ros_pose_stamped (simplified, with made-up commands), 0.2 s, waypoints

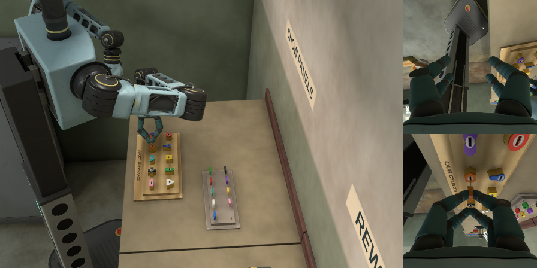R 269 -61 96, -22 -41 -88, 88 -48 0, 0, tips 19 -6 130, 19 9 131, -19 5 130, -19 -4 130. L 230 189 134, -30 -31 -90, 72 -70 0, 64, tips 18 40 131, 19 -40 131, -19 -40 131, -19 40 131. Base. Camera -209 -1192 1255, 38 62 -68, 85 -53 -1
right_pose: {position: {x: 0.2686, y: -0.0607, z: 0.0964}, orientation: {x: 0.834, y: 0.496, z: -0.207, w: 0.123}}
right_gripper: {position: 0.0000}
right_thumb: {thumb_x: 0.0191, thumb_y: -0.0056, thumb_z: 0.1298}
right_index: {index_x: 0.0186, index_y: 0.0089, index_z: 0.1307}
right_middle: {middle_x: -0.0186, middle_y: 0.0051, middle_z: 0.1297}
right_ring: {ring_x: -0.0186, ring_y: -0.0040, ring_z: 0.1303}
left_pose: {position: {x: 0.2297, y: 0.1891, z: 0.1336}, orientation: {x: 0.899, y: 0.380, z: -0.201, w: 0.086}}
left_gripper: {position: 0.0644}
left_thumb: {thumb_x: 0.0181, thumb_y: 0.0402, thumb_z: 0.1309}
left_index: {index_x: 0.0186, index_y: -0.0404, index_z: 0.1313}
left_middle: {middle_x: -0.0186, middle_y: -0.0400, middle_z: 0.1314}
left_ring: {ring_x: -0.0186, ring_y: 0.0402, ring_z: 0.1311}
base: {forward: 0.0000, left: 0.0000, turn_left: 0.000}

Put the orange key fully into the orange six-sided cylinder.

right_pose: {position: {x: 0.2687, y: -0.0615, z: 0.0951}, orientation: {x: 0.828, y: 0.507, z: -0.202, w: 0.124}}
right_thumb: {thumb_x: 0.0189, thumb_y: 0.0219, thumb_z: 0.1100}
right_index: {index_x: 0.0186, index_y: -0.0321, index_z: 0.0962}
right_middle: {middle_x: -0.0186, middle_y: -0.0325, middle_z: 0.0970}
right_ring: {ring_x: -0.0186, ring_y: 0.0352, ring_z: 0.0949}
left_pose: {position: {x: 0.2296, y: 0.1890, z: 0.1336}, orientation: {x: 0.899, y: 0.380, z: -0.201, w: 0.086}}
left_gripper: {position: 0.0647}
left_thumb: {thumb_x: 0.0181, thumb_y: 0.0404, thumb_z: 0.1309}
left_index: {index_x: 0.0186, index_y: -0.0401, index_z: 0.1315}
left_middle: {middle_x: -0.0186, middle_y: -0.0398, middle_z: 0.1316}
left_ring: {ring_x: -0.0186, ring_y: 0.0406, ring_z: 0.1311}
